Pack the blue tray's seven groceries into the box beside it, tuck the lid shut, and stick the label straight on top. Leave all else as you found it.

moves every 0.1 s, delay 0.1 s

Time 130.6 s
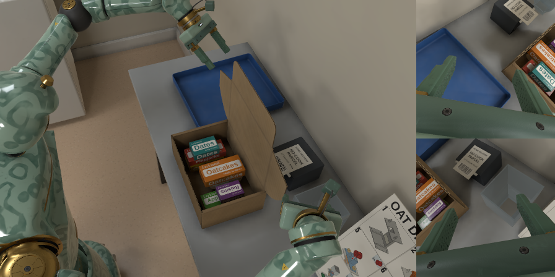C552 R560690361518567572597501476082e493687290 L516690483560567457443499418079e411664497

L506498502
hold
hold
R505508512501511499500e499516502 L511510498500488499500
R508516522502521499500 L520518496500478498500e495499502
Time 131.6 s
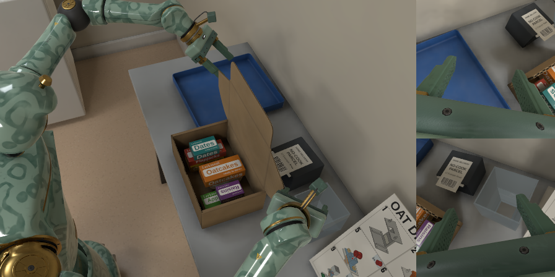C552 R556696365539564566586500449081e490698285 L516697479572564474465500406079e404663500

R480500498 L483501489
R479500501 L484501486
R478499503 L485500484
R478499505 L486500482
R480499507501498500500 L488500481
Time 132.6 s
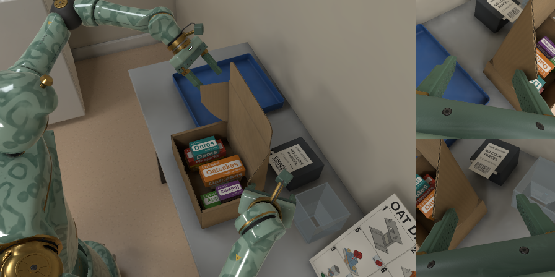C552 R538696373519565574597500476081e489698284 L508696462561565455441500419079e403665500

R494495524501471501500 L511495478499529500500
R494495525501471500500 L511496478500530500500
R493495524500471500500 L511496477500530500500
R493496522500472500500 L510496479500527499500
R492496519501476500480 L507496480500524499483
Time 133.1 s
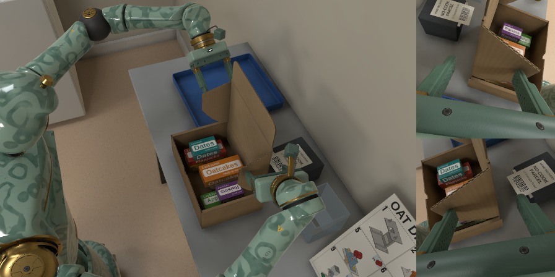C552 R535694387476564573595500531082e496687305 L514695450529564429407500463079e426666488

R487494511502487497500 L498494482500513497500
R482494503504497494489 L489495485501503493489e484497512
R480500498508501489500e495531473 L482500489502499487500
R480507496511501485500e490538468 L481507490502499482500
R481513495512501483500e486540467 L481512491501500478497
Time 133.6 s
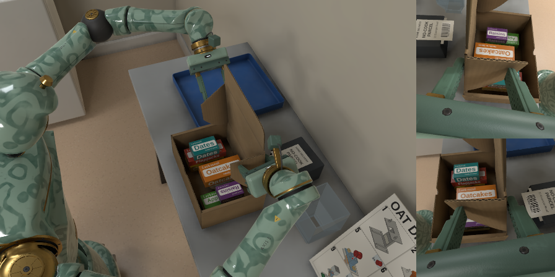C552 R527694389478560577590482540056e495694299 L509694443532561427405518473057e419668493

R481515494513500481496 L480515491502500477495
R481517495514499481500 L481518491502501477500
R483517496513498482500 L483519491502502478500
R486516496511498483500 L486519492502502481500
R489514497509498486500 L489516494502502484522
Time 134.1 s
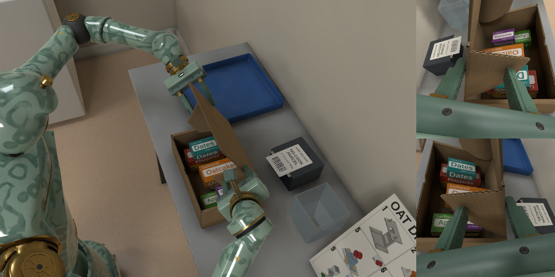C552 R517703386496545589576444532052e484713284 L500703439554544429421556475053e402680503

R493509499505499492500 L493511496501501491500
L495505498500499497530
L492505497499498499500
R499500501500499501500 L489507496
L492505497499499500500
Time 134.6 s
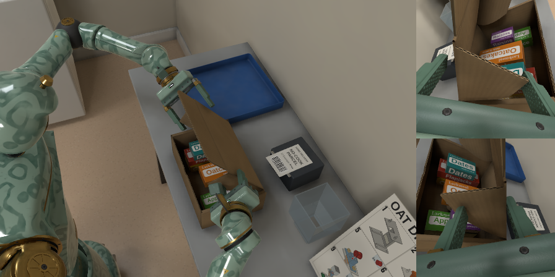C552 R516705385498540592571436529053e481717282 L495707437559539429427563474100e396683504

hold
hold
hold
R500500500 L499502499
R501499498 L499505499500500500492
R504494486 L500503499
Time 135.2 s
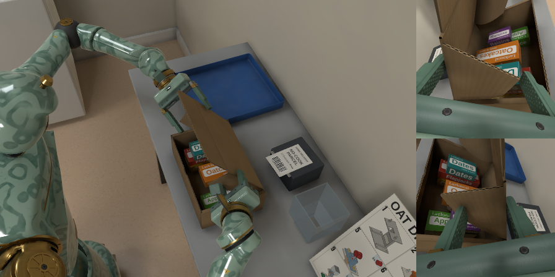C552 R516705385498540591572437530052e481717282 L494709437559539429427563473094e395684504

R508487474499501502478 L501499500500500500490
R513476475493503508500 L502498500
R516466482487506515460 L502497500500500500497
R510460498483508521479 L502498500
R498459513482508523495
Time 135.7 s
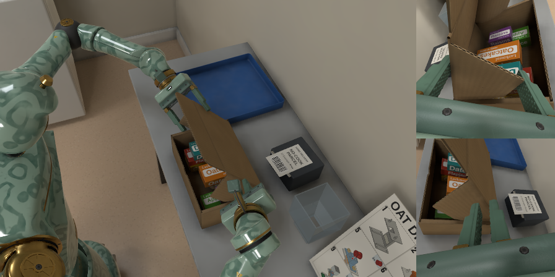C552 R522691376494554584585458533009e488701282 L495708437559539429427563473086e396684504

R482462527484507521500
R470468534487506516495
R464472537488506514500
R464477536490505512500e508477541
R468488531494503508500
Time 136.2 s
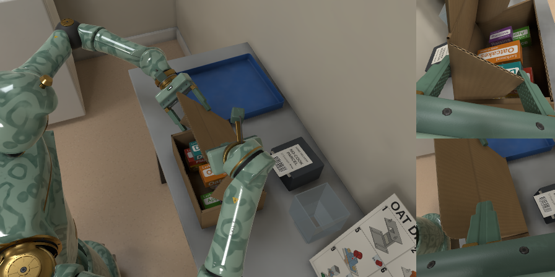C552 R507674394483571568596496528000e496682304 L496708437559539429427563473085e396684504

R475500522498501504500
R486503511
R495501504500500500500
R499499500
hold
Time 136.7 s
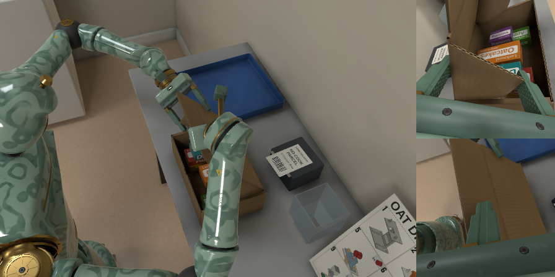C552 R500675400481572567596500527000e497681309 L495708437559539429427563473085e396684504

hold
hold
R495503498500501501500
R491507496500503502500
R490510495500508503500
R490512495499514506500
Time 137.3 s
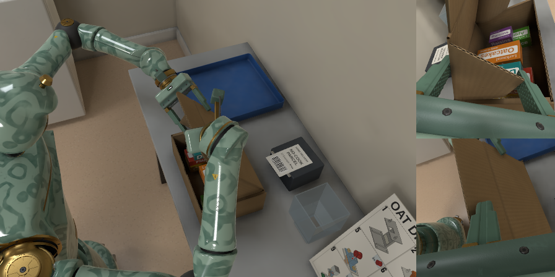C552 R497677398483572568598503521000e497685307 L495708437559539429427563473085e396684504

R487516495499520509500
R485521495500524512500 L500499500
R486525497500526514500 L500498500500500501500
R490528500502527514500e494530495
R497530501510527514500e487547491
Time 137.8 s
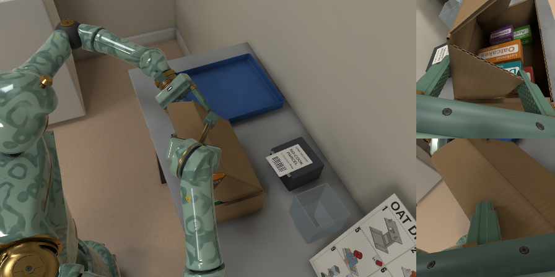C552 R491688397500568573594524477000e494698301 L495709437559539429427564474085e396684504

R505531501519524514500
R508531502524521514500
R509530503525519513500
R511524505524517511500
R512517506521514508500
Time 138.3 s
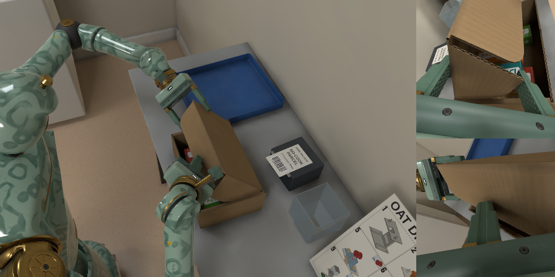C552 R496702398520534592571559463000e475732295 L496708437559539430427563474085e396684504

R510511505514509505500
R507506502507505503500 L499500499500500500513
R503503500501502501500 L497501499
R499502499497499499500 L495503499501501500500
R498502499 L496504502506508501500
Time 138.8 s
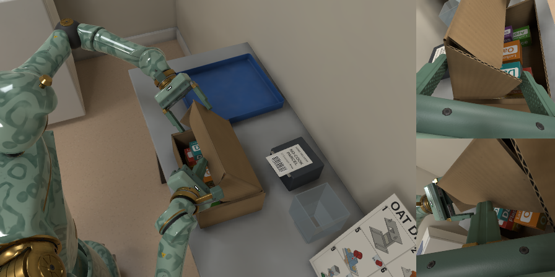C552 R498704399525524594565567465000e468740296 L495709437559539429427563474098e396684504

R497503499 L496503505511516502500
R497505499 L496501507515521502500e520488495
R497507499 L496501508517524502492e526483492
R494509498500501500500 L496501505516521500500
R492510497501501500500 L496503503513518498487
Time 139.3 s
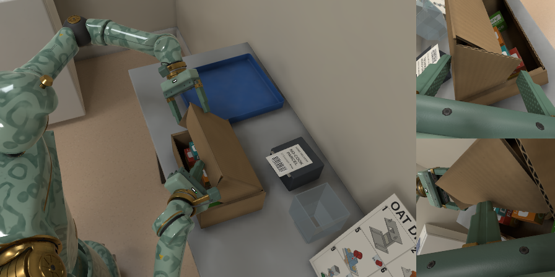C552 R496707398526524594566567465000e465741295 L493710440531559426424563519091e406678501

R491514497502501501500 L496504500511515496500
R492517497503502501500 L496507499510513494492
R493519497 L496508497509509491500
R494519498 L496510496508504489500
R495516498 L496511497506501489500
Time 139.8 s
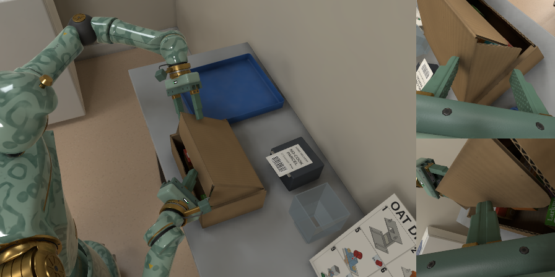C552 R491716397527520594564569466000e454747291 L491714440526569432440566544071e408677500

R495510498 L496511498505501489500
R495505498 L497511499504500490500
R496501498500500500500 L496511499503500492500
R496500499 L497510499503501493500
R497499499 L497508499502501495500
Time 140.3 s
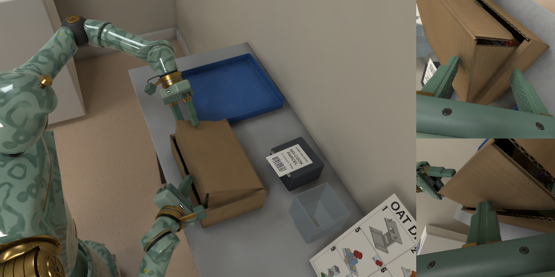C552 R489719396527521594564569466000e450748289 L490719439538568437452573549072e402680502

R498499500 L498506499
L498503499501500500500
hold
hold
R497488494495502507500 L499504499501501498500
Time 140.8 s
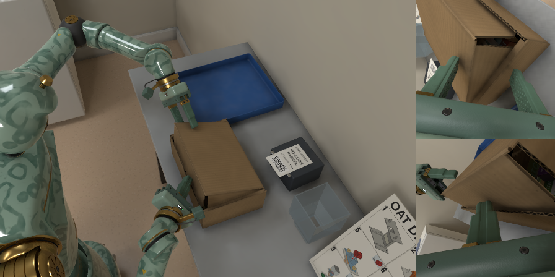C552 R488719395527521594563569466000e450749289 L489720439540567438454574550072e401680503

R495477489490504516510 L498507499502501496500
R500474489486506522508 L498510499503500493500
R507475490484507524500 L499513499504500490500
R512477492484508525500e559449516 L499515500505500489500
R516479495485510525510e551444512 L499515500505500488500
